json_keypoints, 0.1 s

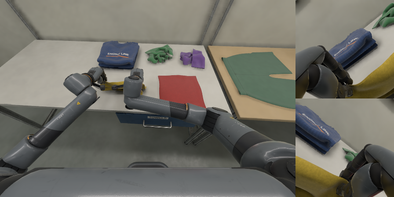R 587 67 922, 36 -2 -93, 93 -6 36, 0, tips 17 34 123, 24 51 125, 6 52 126, -13 48 121. L 590 259 925, 35 -2 -94, -94 5 -35, 0, tips 16 -35 124, 24 -52 125, 6 -50 126, -13 -48 121. Base. Head 0 55. Camera 123 1 1402, 57 0 -82, 0 -100 0
{"right": {"points": [544.4, 69.3, 1033.9, 577.9, 67.9, 918.3, 596.9, 66.6, 925.6], "thumb": [16.6, 34.4, 123.2], "index": [23.8, 50.6, 125.0], "middle": [5.6, 52.2, 125.9], "ring": [-12.6, 47.9, 121.0]}, "left": {"points": [548.4, 261.3, 1037.5, 581.0, 259.8, 921.6, 599.7, 258.8, 928.6], "thumb": [16.1, -35.2, 123.7], "index": [23.9, -51.6, 125.3], "middle": [5.6, -50.0, 125.9], "ring": [-12.6, -47.7, 121.0]}, "base": [0.0, 0.0, 0.000], "head": [-0.001, 0.959]}

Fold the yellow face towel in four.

{"right": {"points": [526.3, 70.4, 1020.1, 565.0, 68.9, 906.0, 583.3, 67.7, 914.0], "thumb": [22.6, 75.6, 101.4], "index": [21.6, 24.1, 110.5], "middle": [5.6, 37.4, 116.8], "ring": [-13.1, 47.6, 120.9]}, "left": {"points": [529.3, 262.6, 1021.6, 566.9, 259.8, 907.3, 585.3, 258.7, 915.1], "thumb": [22.6, -76.8, 101.2], "index": [21.8, -25.1, 111.1], "middle": [5.6, -34.5, 117.1], "ring": [-13.1, -47.9, 120.9]}}
